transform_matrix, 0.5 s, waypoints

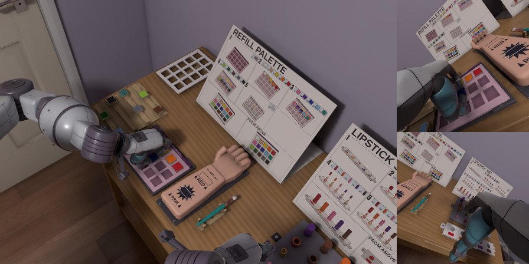R 626 -298 181, 0 0 -100, 100 0 0, 119, tips 21 -14 152, 30 130 154, 6 130 155. L 663 153 17, 13 9 -99, -99 -8 -14, 10, tips 24 -36 133, 26 -79 136, 9 -55 81. Camera 402 -493 1083, 33 49 -81, 83 -55 0
right matrix: 0.000 1.000 0.000 0.626 1.000 0.000 0.000 -0.298 0.000 0.000 -1.000 0.181; gripper: 0.119; thumb: 0.021 -0.014 0.152; index: 0.030 0.130 0.154; middle: 0.006 0.130 0.155
left matrix: 0.093 -0.987 0.132 0.663 -0.992 -0.081 0.093 0.153 -0.081 -0.140 -0.987 0.017; gripper: 0.010; thumb: 0.024 -0.036 0.133; index: 0.026 -0.079 0.136; middle: 0.009 -0.055 0.081

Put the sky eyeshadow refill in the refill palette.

right matrix: 0.000 1.000 0.001 0.626 1.000 0.000 0.000 -0.299 0.000 0.001 -1.000 0.181
left matrix: 0.091 -0.988 0.124 0.661 -0.993 -0.080 0.089 0.156 -0.078 -0.131 -0.988 0.026; gripper: 0.017; thumb: 0.024 -0.032 0.133; index: 0.025 -0.084 0.136; middle: 0.009 -0.054 0.089
